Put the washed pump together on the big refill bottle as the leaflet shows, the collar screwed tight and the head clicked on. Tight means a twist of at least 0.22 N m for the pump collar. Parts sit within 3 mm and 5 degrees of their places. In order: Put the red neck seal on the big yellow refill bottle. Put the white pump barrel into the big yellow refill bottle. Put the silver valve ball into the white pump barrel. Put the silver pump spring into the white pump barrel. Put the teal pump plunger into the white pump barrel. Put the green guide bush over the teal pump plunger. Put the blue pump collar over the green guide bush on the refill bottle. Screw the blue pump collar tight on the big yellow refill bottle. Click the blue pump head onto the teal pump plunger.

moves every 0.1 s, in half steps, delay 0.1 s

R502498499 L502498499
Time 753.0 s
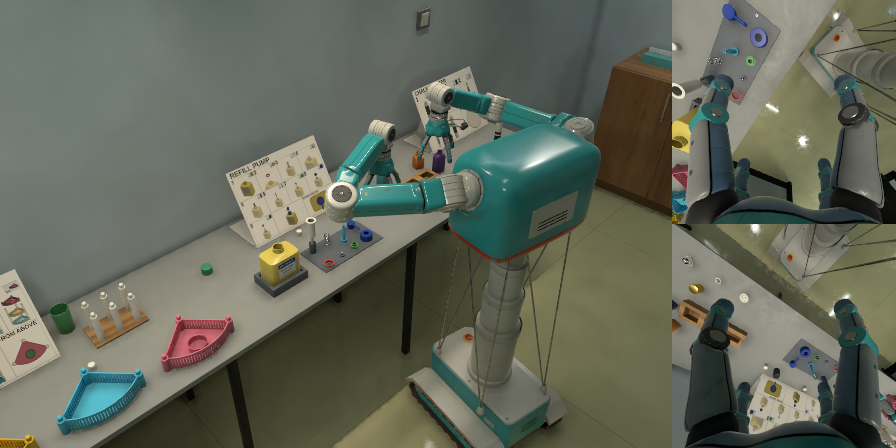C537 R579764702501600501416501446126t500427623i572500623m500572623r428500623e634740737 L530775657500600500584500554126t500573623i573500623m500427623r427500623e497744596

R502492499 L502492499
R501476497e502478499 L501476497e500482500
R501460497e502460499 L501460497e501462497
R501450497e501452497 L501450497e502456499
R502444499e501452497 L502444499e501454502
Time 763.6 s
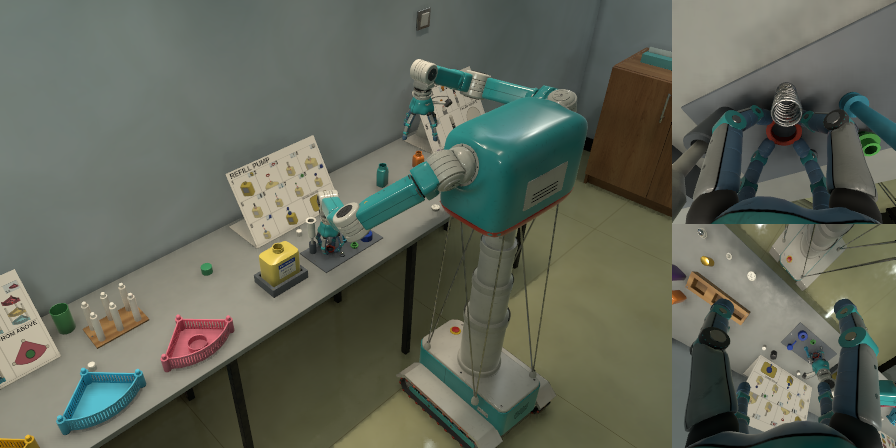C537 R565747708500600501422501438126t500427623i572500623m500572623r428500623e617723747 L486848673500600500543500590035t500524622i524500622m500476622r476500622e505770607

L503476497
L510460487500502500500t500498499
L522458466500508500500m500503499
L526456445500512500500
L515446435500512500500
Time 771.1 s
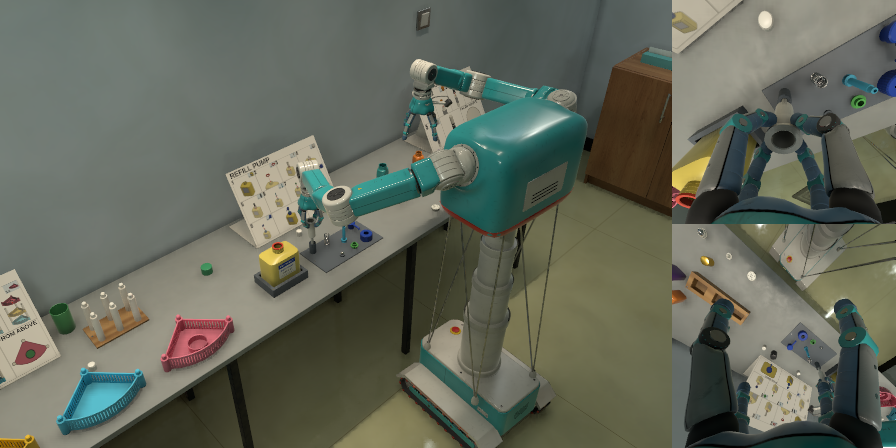C537 R565747708500600501422501438126t500427623i572500623m500572623r428500623e617723747 L470817671500600500551500586024t500518623i518500623m500481623r481500623e497753605

Lt500497499i496500499m500505499r504500499
Lt500493497i491500496m500510496r509500496
Li490500495m500511494r511500495
Lt500493497m500511495
Lr509500496
Lm500510496
hold
L502492499
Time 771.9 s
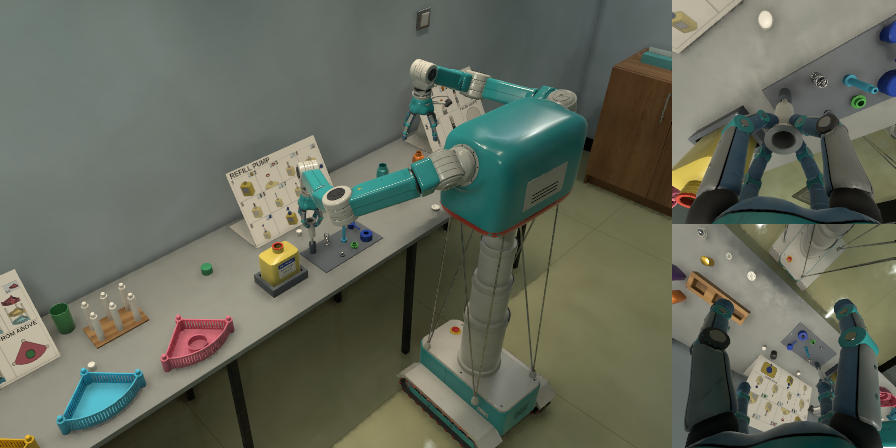C537 R565747708500600501422501438126t500427623i572500623m500572623r428500623e617723747 L470817671500600500551500586022t500517623i517500623m500482623r482500623e497753604

L502472499
L502450499
L501428497
L497412493
L486410478
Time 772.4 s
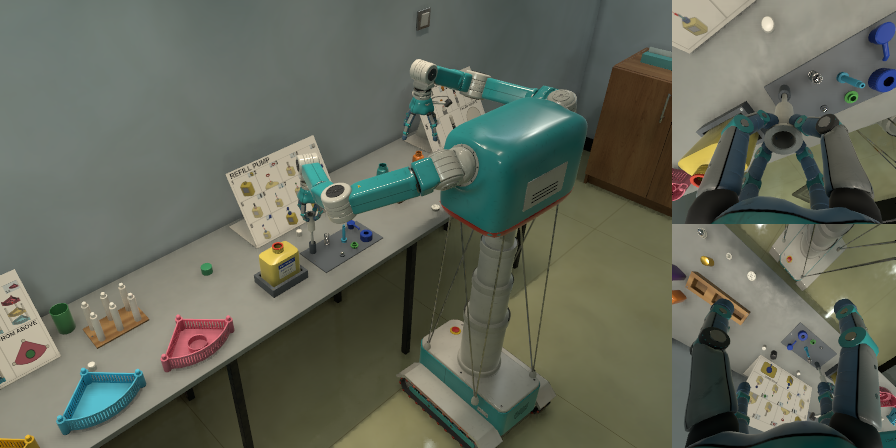C537 R565747708501600501422501438126t500427623i572500623m500572623r428500623e617723747 L470805671499600500551500586022t500517623i517500623m500482623r482500623e495746603

L473418459499500498500
L463428444
L457438436
L454446430
L451450428
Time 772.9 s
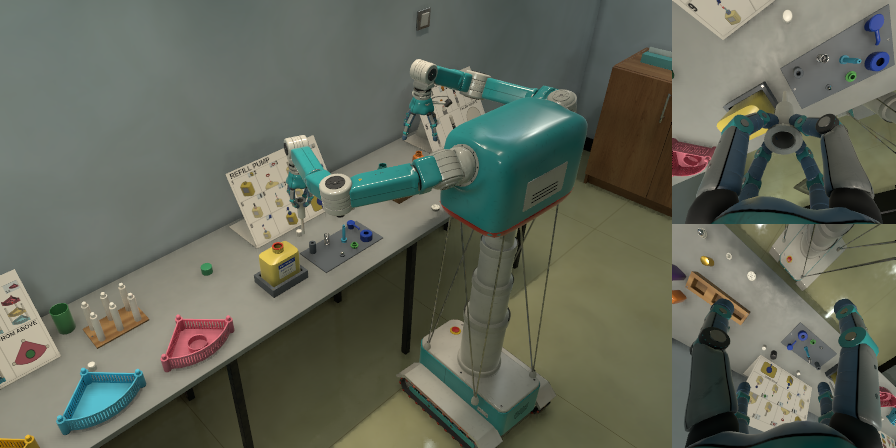C537 R565747708500600501422501438126t500427623i572500623m500572623r428500623e617723747 L460786658500600499551500586022t500517623i517500623m500482623r482500623e495734593

L451452428
L452456429
L456466434
L462478442501500502500
L473498459
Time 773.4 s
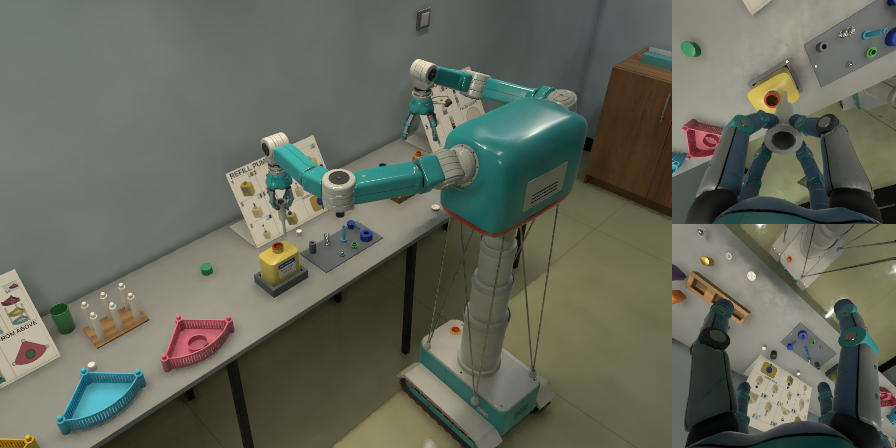C537 R565747708500600501422501438126t500427623i572500623m500572623r428500623e617723747 L446776639500600499551500586022t500517623i517500623m500482623r482500623e497727587

L487514480
L495512493
L499502498
L502498499
hold
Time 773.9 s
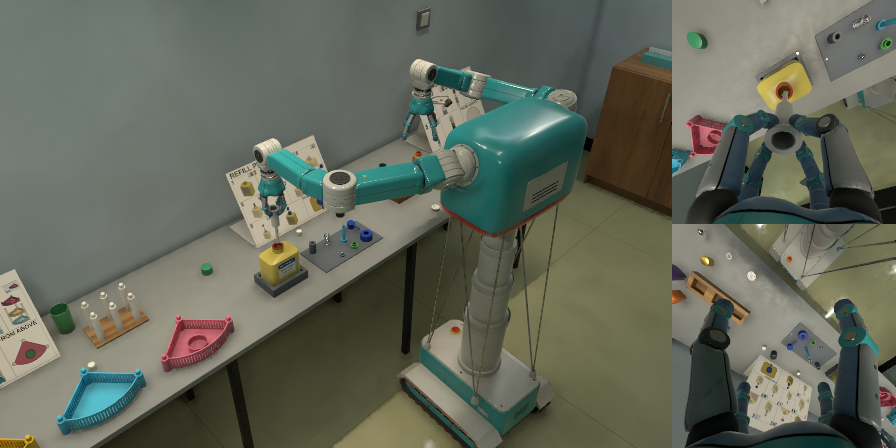C537 R565747708500600501422501438126t500427623i572500623m500572623r428500623e617723747 L443778635500600500551500586022t500517623i517500623m500482623r482500623e497727586

hold
hold
L498512496
L498532495
L498552496
L500566500e500536504
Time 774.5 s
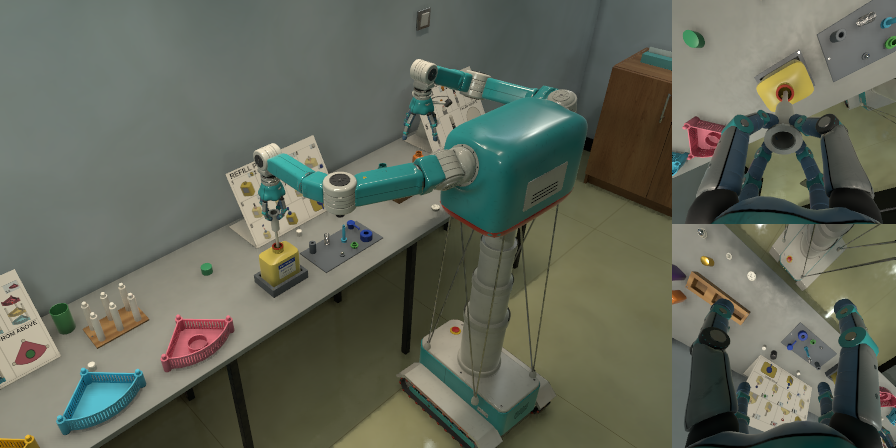C537 R565747708500600501422501438126t500427623i572500623m500572623r428500623e617723747 L443786635500600500551500586022t500517623i517500623m500482623r482500623e497730586

L500566500e502536504
L502554499e500528504
L502528499
L502504499
hold
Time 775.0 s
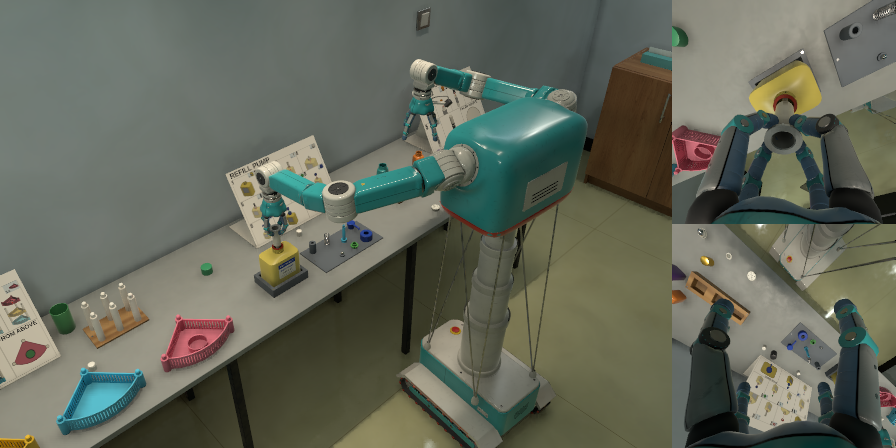C537 R565747708500600501422501438126t500427623i572500623m500572623r428500623e617723747 L443798635500600500551500586022t500517623i517500623m500482623r482500623e497737587

hold
L502504499
L502514499
L500518500
L500518500
L502528499
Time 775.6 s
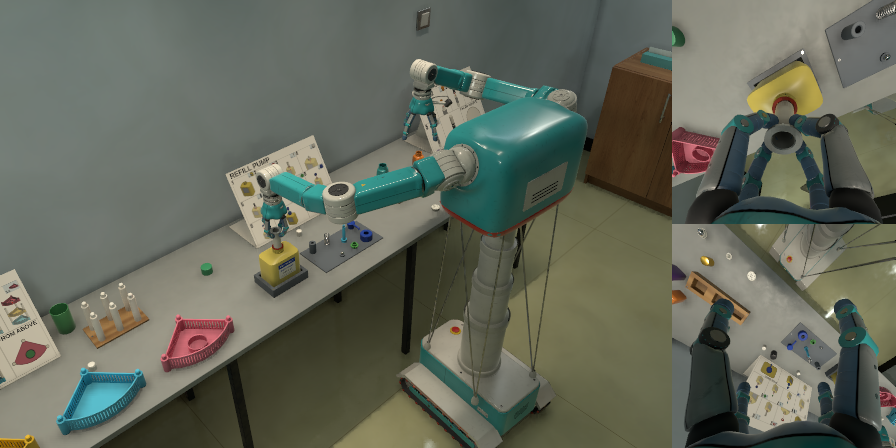C537 R565747708500600501422501438126t500427623i572500623m500572623r428500623e617723747 L443801635500600500551500586022t500517623i517500623m500482623r482500623e497739588

L502538499
L502538499
L502532499
L502516499
hold
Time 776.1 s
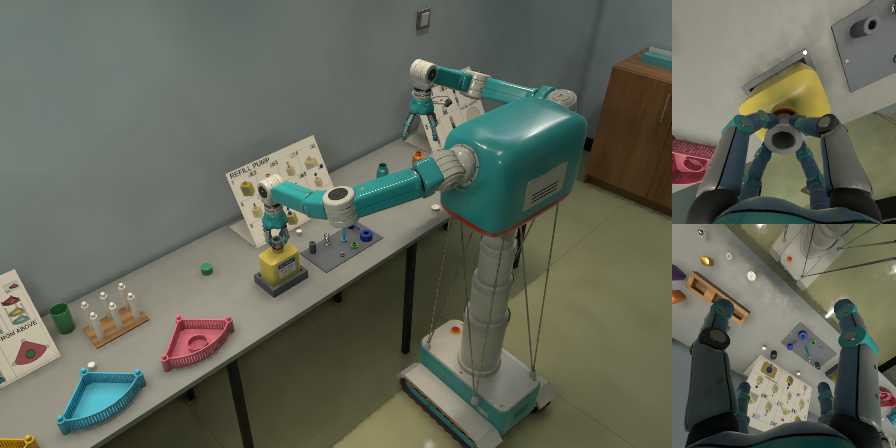C537 R565747708500600501422501438126t500427623i572500623m500572623r428500623e617723747 L443811635500600500551500586022t500517623i517500623m500482623r482500623e498743589

hold
L501498497t500495498i493500497m500508496r507500497
Lt500498499i498500499m500503499r502500499
L500500500t500501500i501500500m500499500r499500500
L500504500
Lt500502500i501500500m500498500r498500500
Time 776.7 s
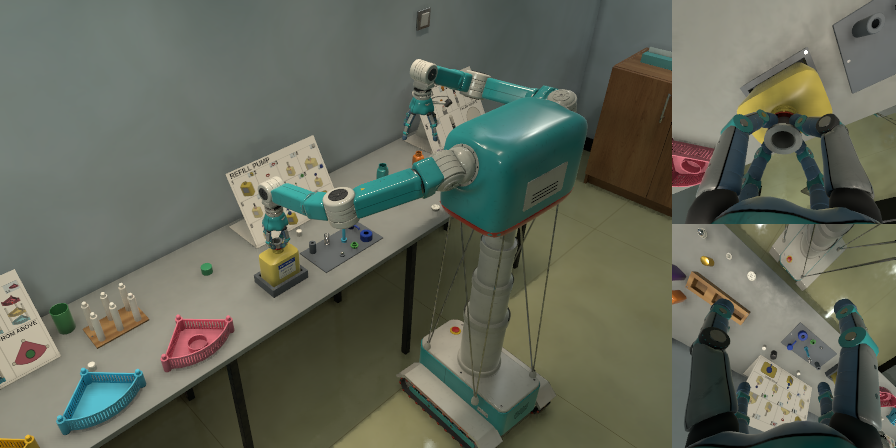C537 R565747708500600501422501438126t500427623i572500623m500572623r428500623e617723747 L443812635500600500551500586023t500518623i519500623m500481623r481500623e498743589

L502502499t500503500i503500500m500497500r497500500
L502486499t500509500i508500500m500491500r491500500
L507466501t500505500i507500500m500493501r493500501
L528460514t500509500i510500500m500490500r490500500
L551472528t500504500i505500500m500496500r496500500
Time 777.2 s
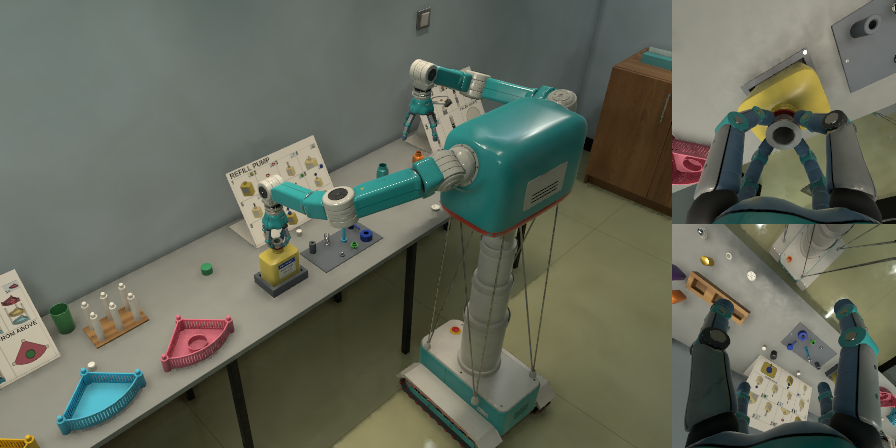C537 R565747708501600501422501438126t500427623i572500623m500572623r428500623e617723747 L444808636500600500551500586038t500525623i525500623m500474623r474500623e498741587

L570492539t500503500i503500500m500497500r497500500
L582506547i500500501m500501500r500500501
L587516549499500498500i499500500
L587518549t500499500i497500500m500501499r502500500
L584524548t500496499i494500498m500506498r506500498
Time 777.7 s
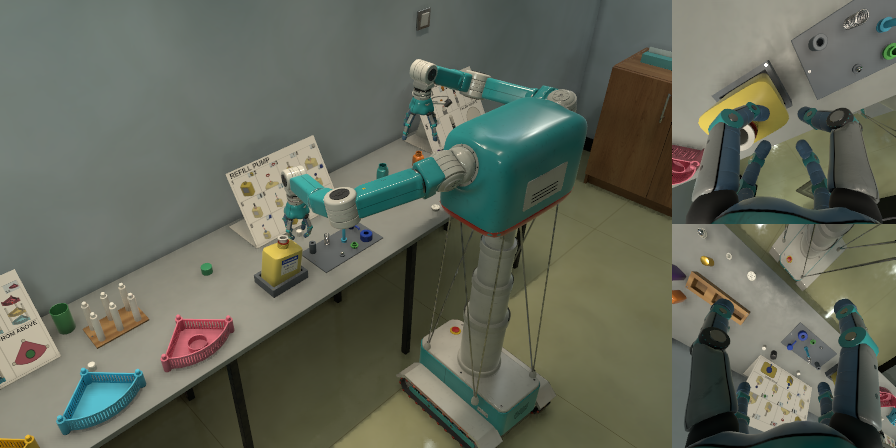C537 R565747708501600501422501438126t500427623i572500623m500572623r428500623e617723747 L465808648500600500551500586046t500529623i529500623m500470623r471500624e499741585

L581530545t500497500i497500500m500503500r502500500e503538516
L578538544t500498499i496500499m500504499r505500499
L578546544t500499501i499500501m500501501r501500501
L570556541t500498499i497500499m500503499r503500499
L561564535t500495499i493500498m500507498r506500498
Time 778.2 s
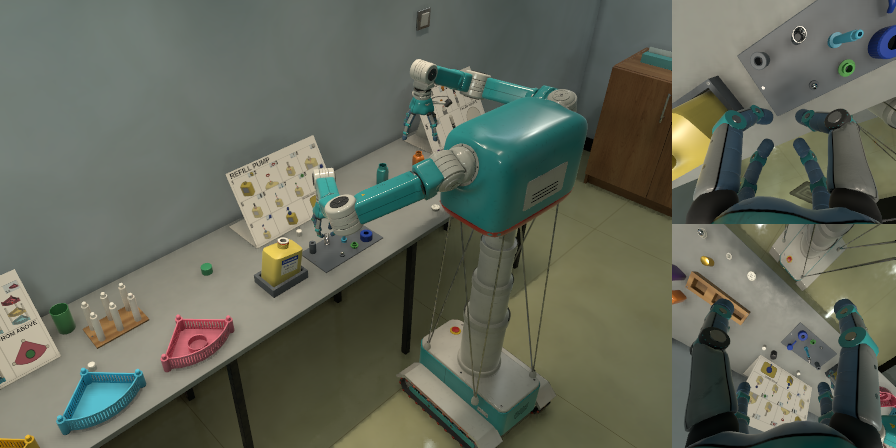C537 R565747708500600501422501438126t500427623i572500623m500572623r428500623e617723747 L487820660500600500551500586038t500526623i525500623m500474623r476500623e500753591

L548574525t500499500i499500500m500501500r502500500
L533580516t500497500i496500499m500504499r505500499
L517568508t500501501i501500501m500499501r499500501
L505550502i503500501m500498501r497500501
L502524499r496500501
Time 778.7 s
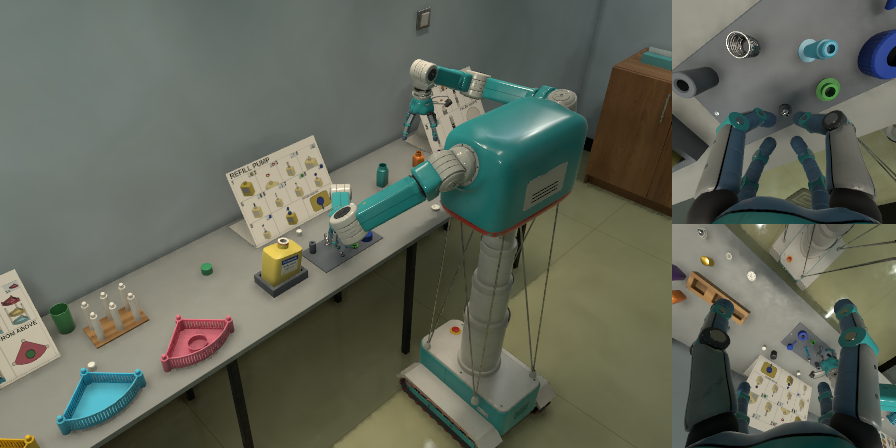C537 R565747708500600501422501438126t500427623i572500623m500572623r428500623e617723747 L497841666500600500551500586032t500523623i522500622m500477622r479500622e504765596

hold
hold
L499496498498500501500
hold
hold
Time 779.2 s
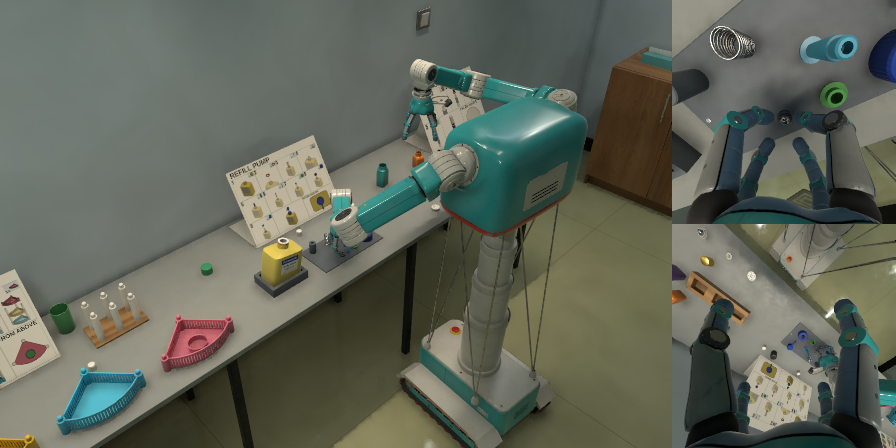C537 R565747708500600501422501438126t500427623i572500623m500572623r428500623e617723747 L497842666500600499551501586034t500523623i524500623m500476623r476500623e504766597

L502510499t500496500i497500500m500503500r504500500
L502522499i496500500m500504500
L502524499t500495500i496500500r505500500
L500520500t500495500i496500500m500504500r505500500
L500510500i496500500m500504500r504500500
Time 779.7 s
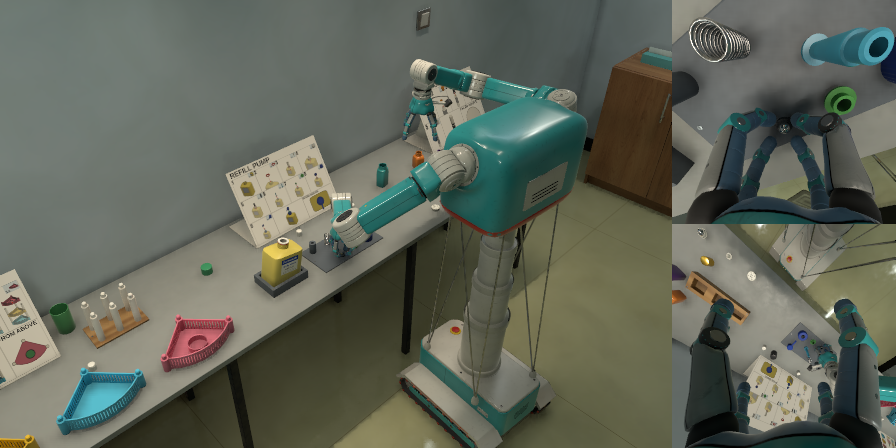C537 R565747708500600501422501438126t500427623i572500623m500572623r428500623e617723747 L497847666500600499551501586025t500518623i520500623m500480623r481500623e505768598

Li496500500m500504500r503500500
Lt500498499i496500499m500503499r504500499
Lt500493497i490500496m500509496r510500496
Lt500489495i485500492m500514493r516500492
Lt500495498i495500497m500505497r507500496
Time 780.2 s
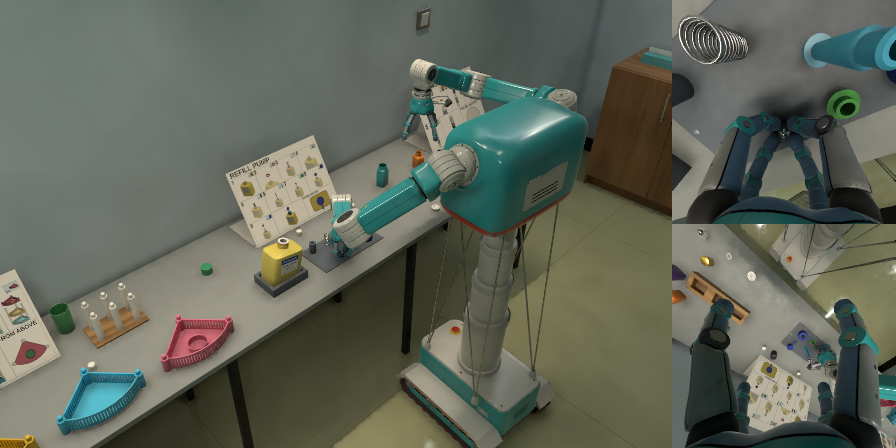C537 R565747708500600501422501438126t500427623i572500623m500572623r428500623e617723747 L497848666500600499551500586010t500511621i511500621m500488620r488500621e506769598

L499496498i498500499m500502499r504500498
L499494498i496500498m500504498r506500497
Lt500498499i495500498m500505498r507500497
L500494500t500495498i493500497m500507497r509500496
hold
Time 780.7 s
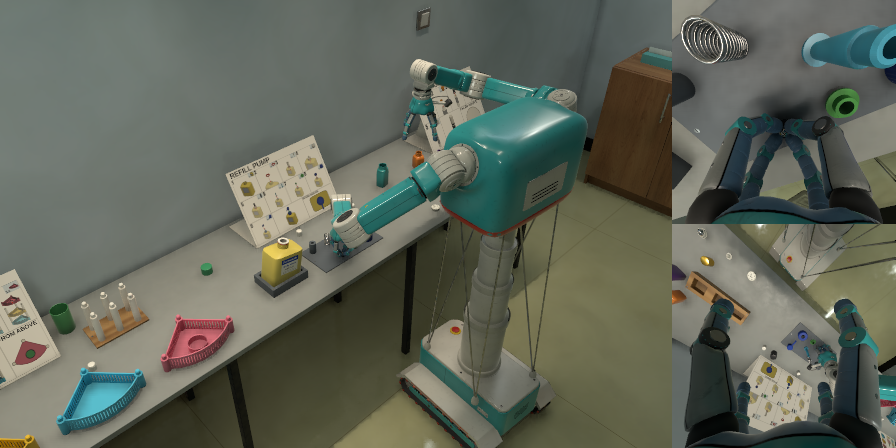C537 R565747708500600501422501438126t500427623i572500623m500572623r428500623e617723747 L497847666500600499551501586009t500510621i511500621m500488620r488500622e505768598

L500494500i492500496r509500495
hold
hold
L500472500i493500496
L497446497t500495497m500508496r510500494
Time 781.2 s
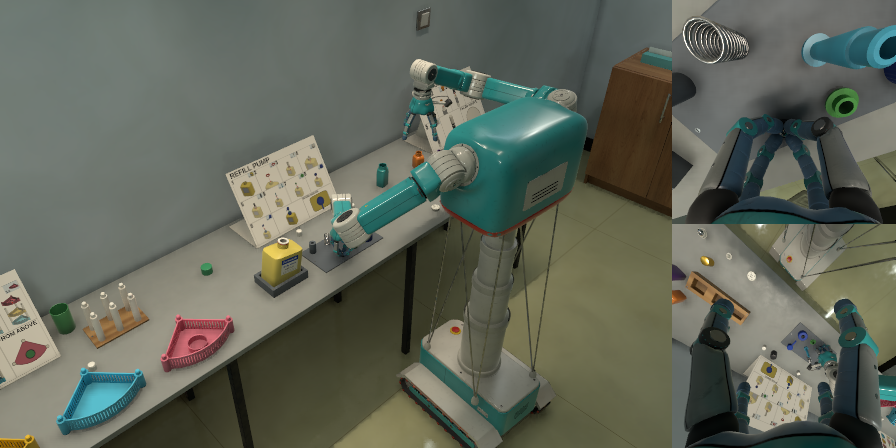C537 R565747708500600501422501438126t500427623i572500623m500572623r428500623e617723747 L497845666500600499551501586008t500510621i510500621m500488620r489500621e505767598

L487426490i493500496
L474416481
L455416472t500494497i492500496
L444426466m500509496
L435436461502500499500r510500495
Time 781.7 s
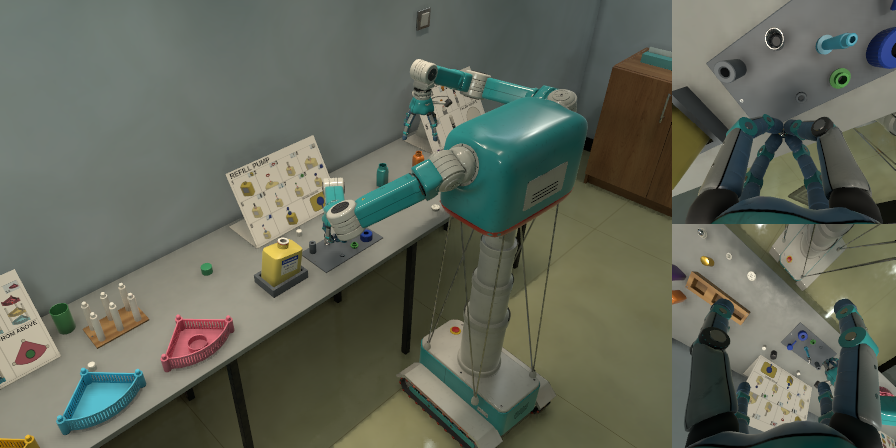C537 R565747708500600501422501438126t500427623i572500623m500572623r428500623e617723747 L487825660500600499551501586008t500509621i510500621m500488620r489500621e500754591

L426444456t500494496i491500495m500509495
L423452453m500510495
L420456452r511501494
L420458452
L422460451
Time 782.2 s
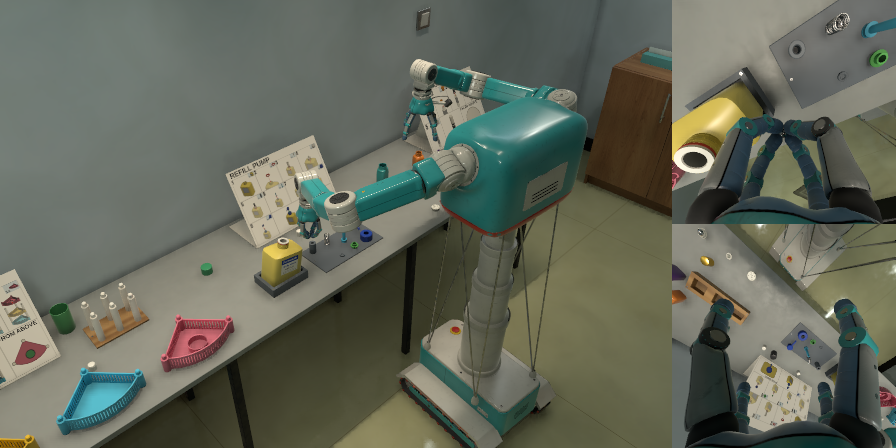C537 R565747708500600501422501438126t500427623i572500623m500572623r428500623e617723747 L465813648500600500551500586008t500509620i510500620m500488621r490500621e499743585

L420462452
L423466453
L431478456
L443492464
L466512478
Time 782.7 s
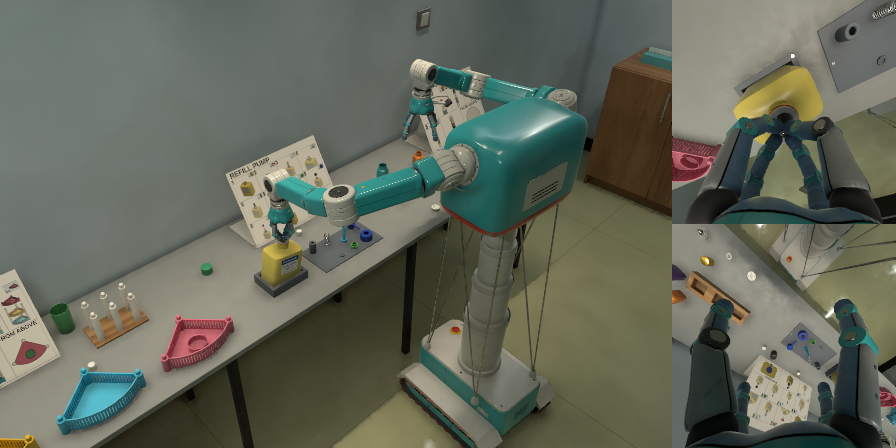C537 R565747708500600501422501438126t500427623i572500623m500572623r428500623e617723747 L445807636501600500551500586007t500509620i510500620m500488621r490500621e497740588

L487526490
L497518497
L501510497i491501495m500511494r509501496
hold
hold
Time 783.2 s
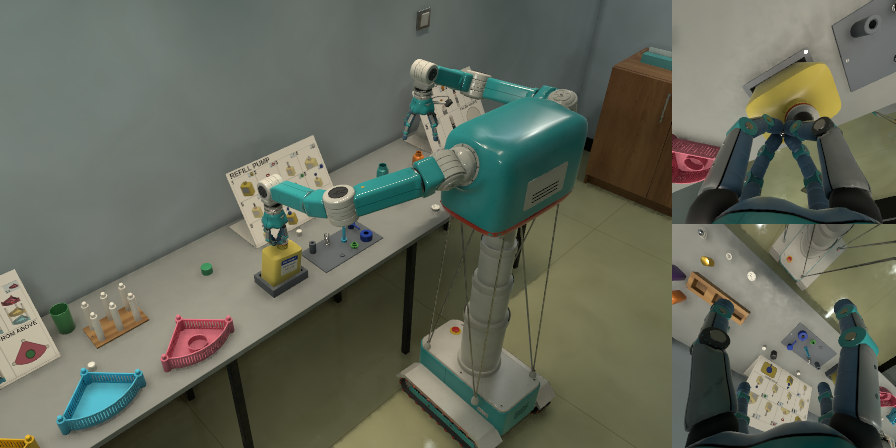C537 R565747708500600501422501438126t500427623i572500623m500572623r428500623e617723747 L443810635500600500551500586007t500509620i511500621m500488621r491500620e497742589

hold
Li490501494r508501496
L500498500500500500500
hold
hold
Lt500497499i494500497m500505497r507500496
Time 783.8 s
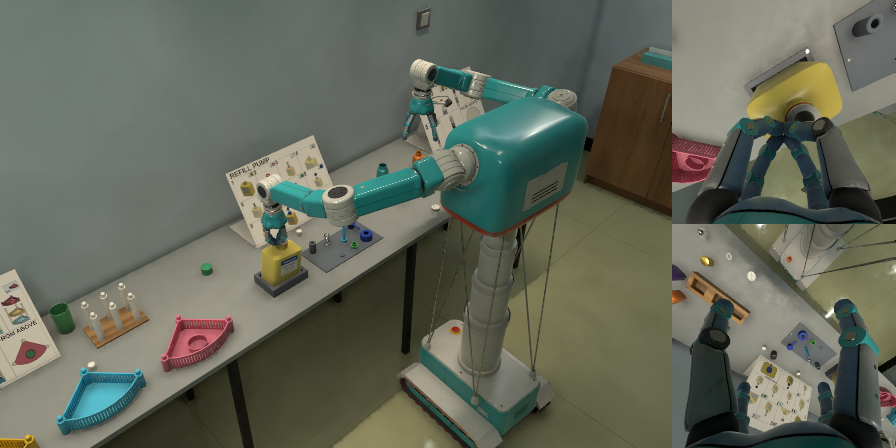C537 R565747708501600501422501438126t500427623i572500623m500572623r428500623e617723747 L442810635500600499551501586001t500507619i507500618m500493619r493500619e497742589

Lt500496499i493500497m500506497r508500496
Lt500497499i494500497m500505497
Lt500501501i499500500m500501500r502500499
Lt500508503i507500503m500493503r493500503
Lt500511503i511500504m500489504r489500503
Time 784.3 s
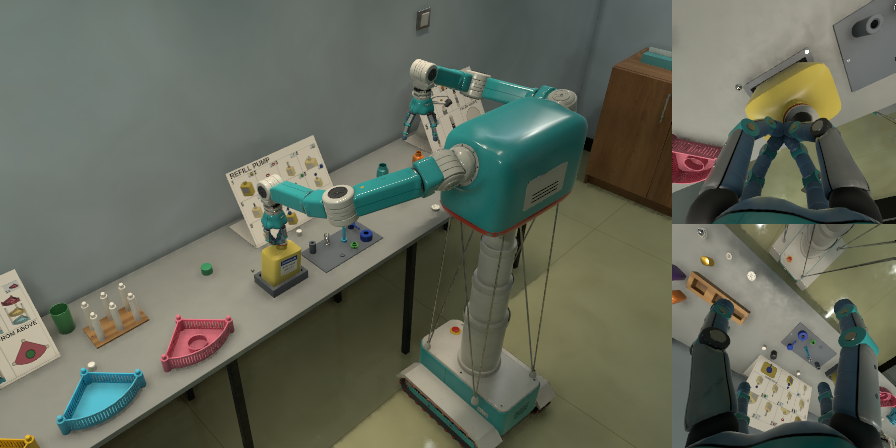C537 R565747708500600501422501438126t500427623i572500623m500572623r428500623e617723747 L443810635500600499551501586005t500509620i509500620m500491620r492500620e497742589

Lt500511503i510500503r490500503
Lr493500502
Lt500502501
hold
Lt500499500
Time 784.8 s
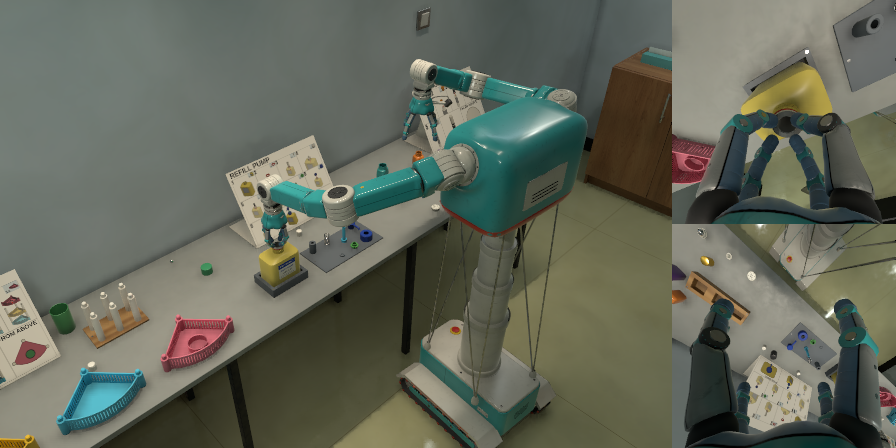C537 R565747708500600501422501438126t500427623i572500623m500572623r428500623e617723747 L443810635500600499551501586024t500519624i519500623m500482623r482500623e497742589

hold
L503494501
L509484507
L520478520t500501500i501500500m500499500r499500500
L538482542
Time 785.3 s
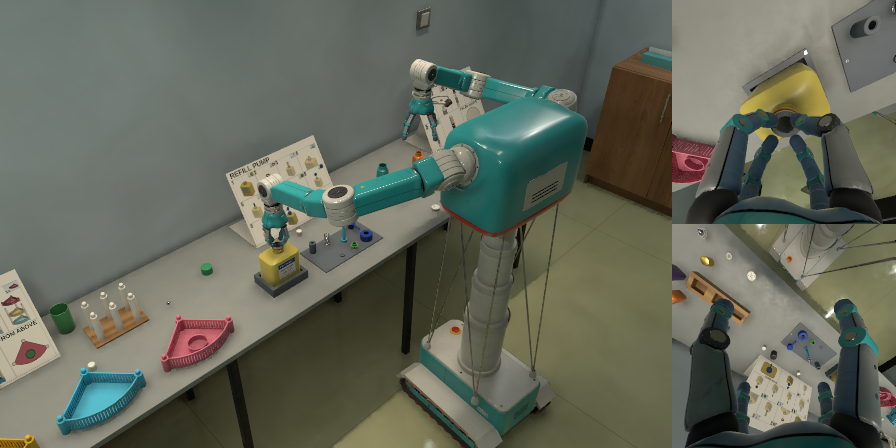C537 R565747708500600501422501438126t500427623i572500623m500572623r428500623e617723747 L445808637500600500551501586024t500519623i519500623m500481623r481500623e497741589

L553492562t500502500i502500500m500498500r498500500
L563500575
L566504580t500502500i502500500m500498500r498500500
L566508582r498500500
L566512580t500502500i502500500m500498500r497500500
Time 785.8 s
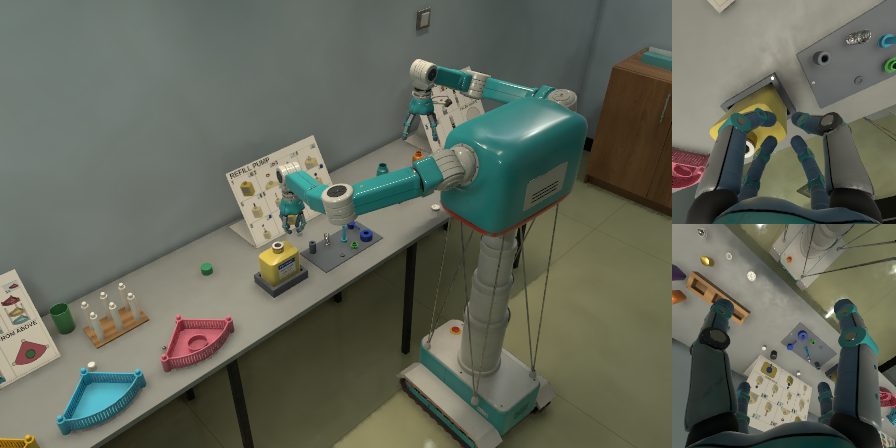C537 R565747708501600501422501438126t500427623i572500623m500572623r428500623e617723747 L460808655499600499551501586029t500521624i521500623m500479623r479500623e496744594

L565520579m500498500r498500500
L564528577t500502500i503500500m500497500r498500500
L561540574i502500500r498500500
L552554565t500503500i503500500m500497500r497500500
L542572551m500498500r498500500
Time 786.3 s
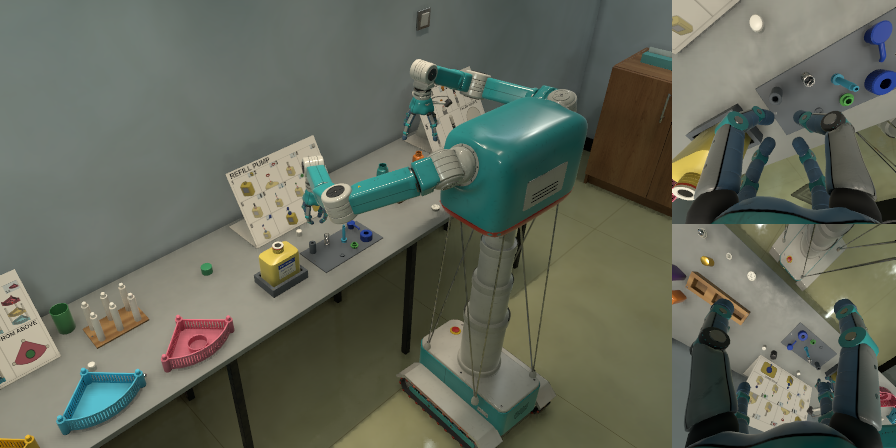C537 R565747708500600501422501438126t500427623i572500623m500572623r428500623e617723747 L477817677500600500551501586034t500524624i524500623m500476623r476500623e497754609

L528576534
L516566517
L506546504
L502522499500500500500
hold
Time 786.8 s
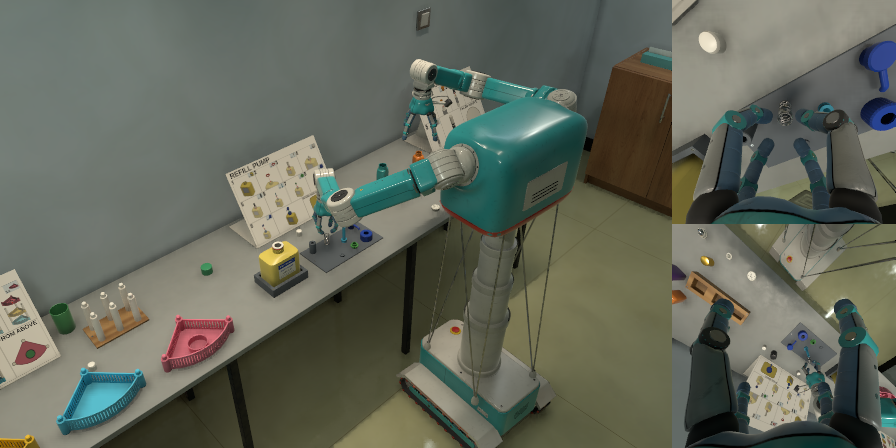C537 R565747708500600501422501438126t500427623i572500623m500572623r428500623e617723747 L483834683500600499551501586038t500526624i526500623m500474623r475500623e501762615

hold
hold
L501496497
hold
hold
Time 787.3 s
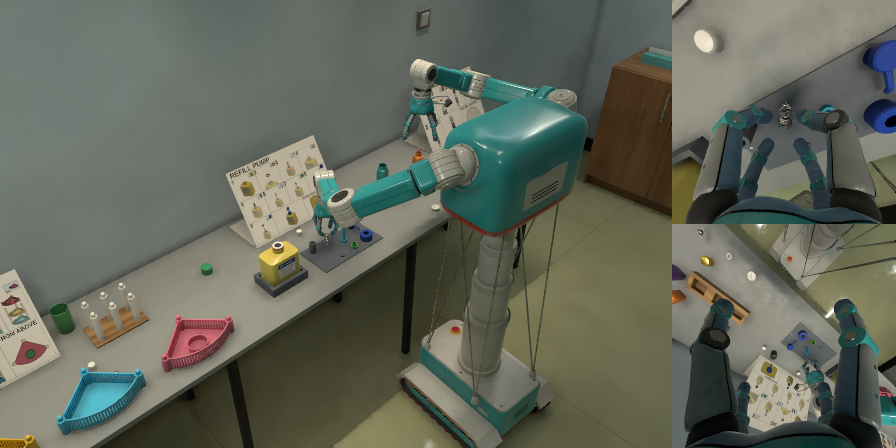C537 R565747708500600501422501438126t500427623i572500623m500572623r428500623e617723747 L483834683500600499551501586038t500526624i526500623m500474623r475500623e501762615

hold
hold
hold
hold
hold
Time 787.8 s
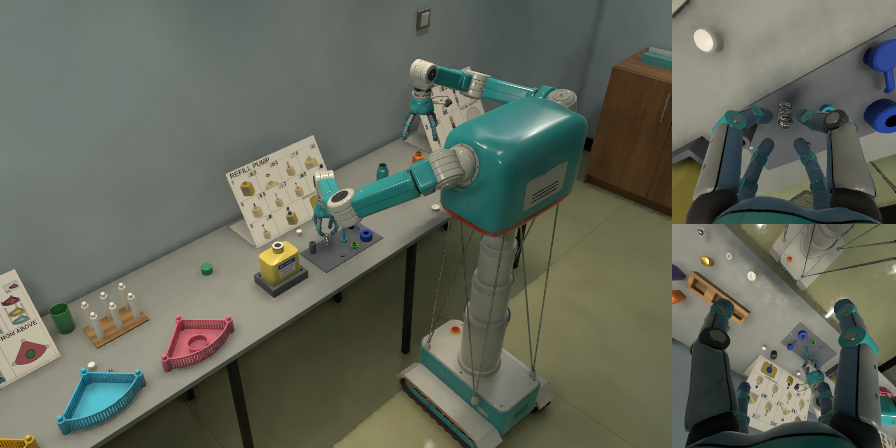C537 R565747708500600501422501438126t500427623i572500623m500572623r428500623e617723747 L483834683500600500551500586038t500526624i526500623m500474623r475500623e501762615

hold
hold
hold
L502508499t500498500i498500500m500502500r502500500
L504518498t500495498i495500498m500505498r505500498
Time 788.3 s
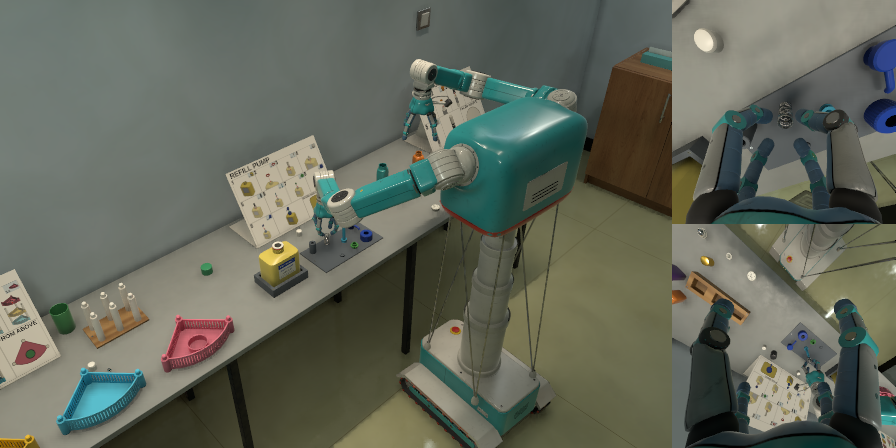C537 R565747708500600501422501438126t500427623i572500623m500572623r428500623e617723747 L483835683500600500551500586037t500525624i525500623m500475623r475500623e501762615

L504524498t500497500i497500500m500503500r502500500
L502522499t500497499i496500499m500503499r504500499
L502512499t500500501i500500501m500500501r500500501
hold
L499496498m500499501
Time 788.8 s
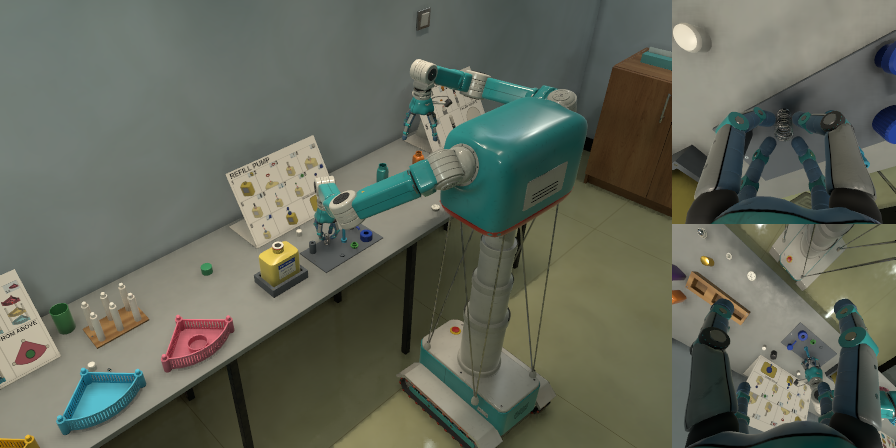C537 R565747708500600501422501438126t500427623i572500623m500572623r428500623e617723747 L483840683500600500551500586031t500522623i522500623m500478623r478500623e502765616

Lt500496500i497500500m500503500r504500500
Lt500489500i488500500m500512500r512500500
Lt500496498i495500498m500505498r505500498
Lt500497500i498500500m500502500r503500500
Lt500498499i498500499m500502499r502500499
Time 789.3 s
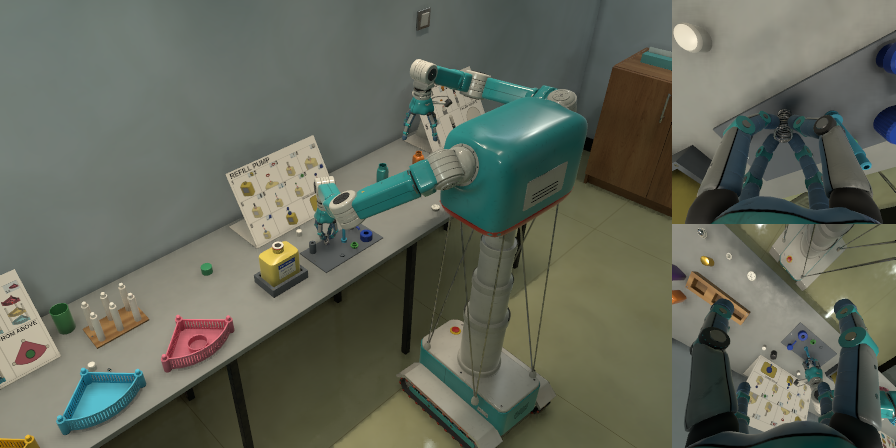C537 R565747708500600501422501438126t500427623i572500623m500572623r428500623e617723747 L483840683500600500551500586019t500516623i517500623m500483623r484500623e502765616

Lt500495499i494500498m500506498r506500498
hold
Lr506500498
hold
hold
L502470499
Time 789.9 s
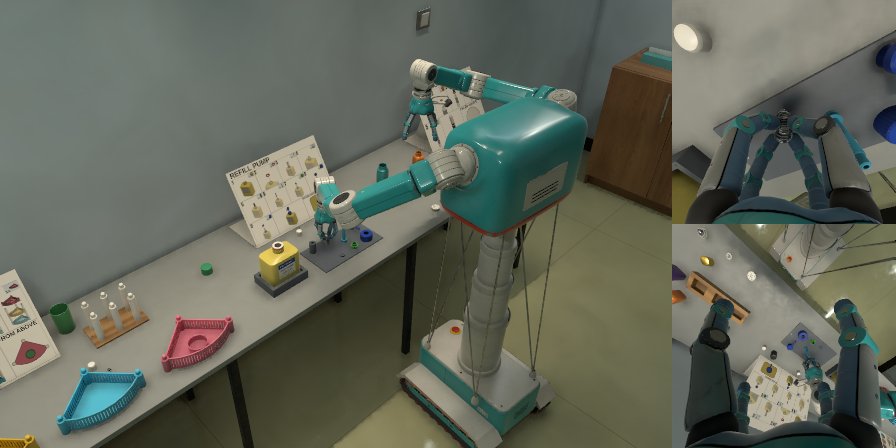C537 R565747708500600501422501438126t500427623i572500623m500572623r428500623e617723747 L483840683500600499551500586017t500514623i515500623m500484623r485500623e502765616

L500442496e490482482
L488422481
L472416462
L456420445
L448432431
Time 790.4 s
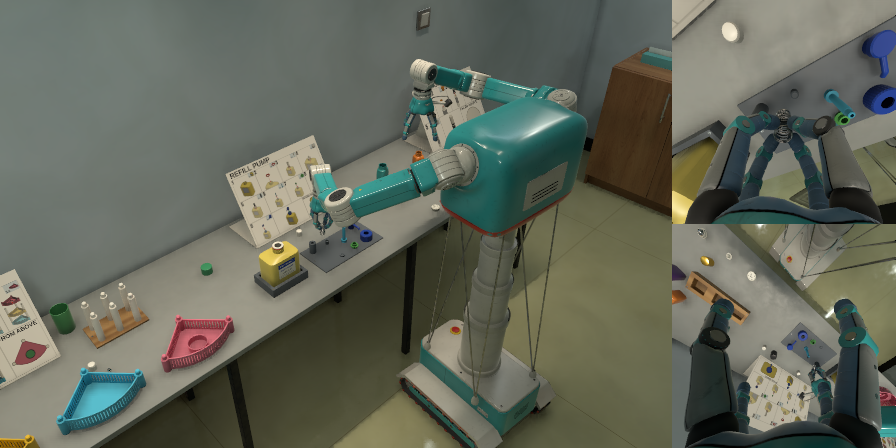C537 R565747708500600501422501438126t500427623i572500623m500572623r428500623e617723747 L477822676499600500551501586017t500514623i515500623m500484623r485500623e498755607

L443442424
L442448423
L440452423
L440452422
L440452422
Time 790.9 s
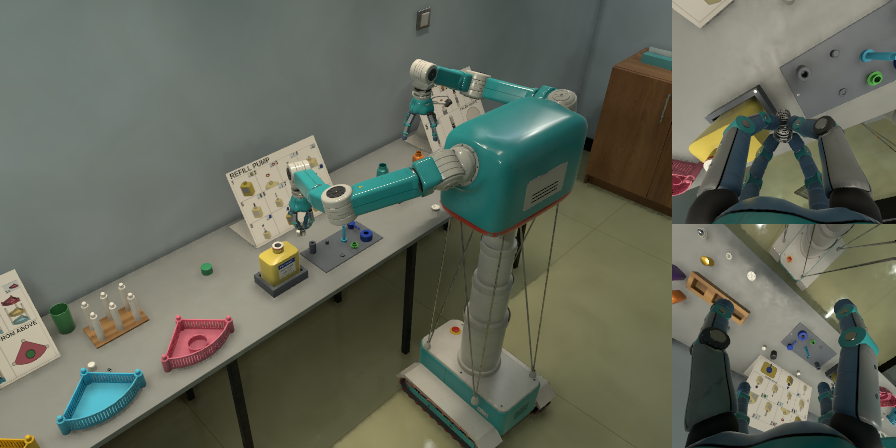C537 R565747708500600501422501438126t500427623i572500623m500572623r428500623e617723747 L460808655500600499551501586017t500514623i515500623m500484623r485500623e496743593

L440452422
L444460426
L448470431
L464494452
L481514476
